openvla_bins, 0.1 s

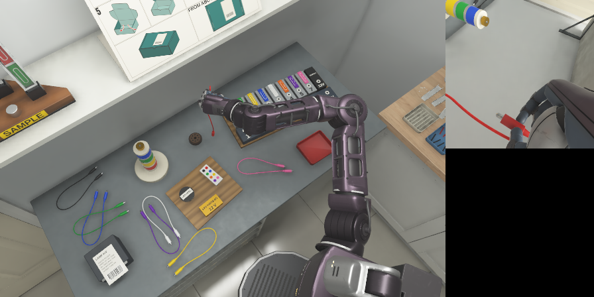R -40 -165 1000, -18 -66 72, -98 20 -7, 1, tips 14 29 91, 15 47 92, 5 37 53, -9 36 47, -19 35 43. Base. Camera 1261, -2 -42 -91

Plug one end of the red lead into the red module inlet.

128 128 128 128 128 128 0 128 128 128 128 128 128 128 128 128 128 128 128 128 128 128 128 128 128
